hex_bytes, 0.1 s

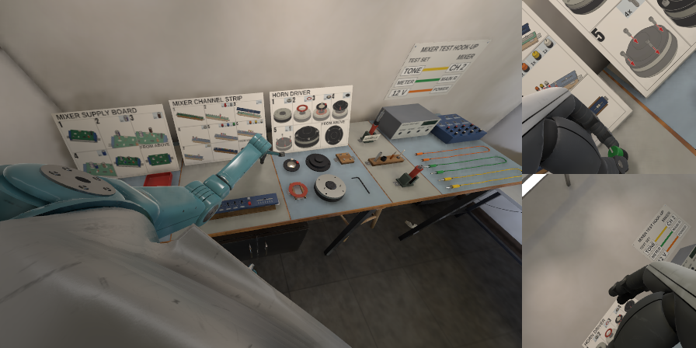R 478 192 82, -82 -10 57, 57 -2 82, 96, tips 15 -12 123, 21 106 124, 4 106 125. L 3 592 584, 2 100 6, 9 6 -99, 1, tips 16 -36 124, 16 -61 125, 7 -44 69. Base. Head 35 50. Camera 640, 0 77 64, 100 0 0

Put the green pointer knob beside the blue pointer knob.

8008008008008008000008008008008008008008008008007C08C07728FF8957E2FFF800800800800800800800800800800800800800800
